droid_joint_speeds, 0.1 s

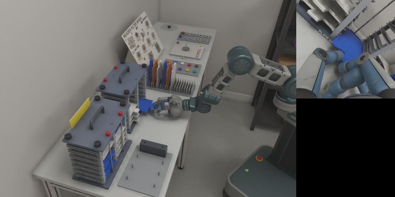R joints 21 26 63 101 17 -55 107, 582 -547 36, 52 -80 -30, -84 -55 0, 22, tips 0 -19 159, -8 0 142, 0 23 156, 23 0 99. Torso joints 578. Base. Camera 1333 257 951, -52 -59 -62, -75 66 1

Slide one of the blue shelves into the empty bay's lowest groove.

[0.18, -0.16, 0.16, -0.47, -0.14, 0.30, -0.16, 0.95, 0.000, 0.000, 0.000, 0.000, 0.000, 0.000, 0.000, 0.000, 0.000, 0.000, 0.000, 0.000, 0.000, 0.000, 0.000, 0.00]
